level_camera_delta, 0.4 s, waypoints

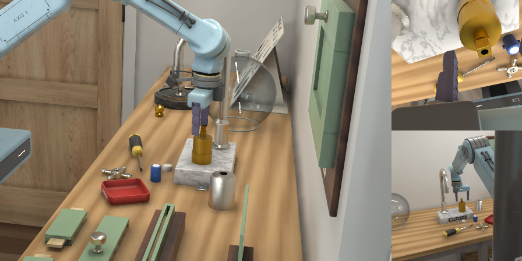R 46 445 1407, 0 100 0, -29 0 -96, 61. Base. Camera 1415, 2 32 95, 100 -6 0

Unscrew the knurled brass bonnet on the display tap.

R506547493500500500500 B500500500
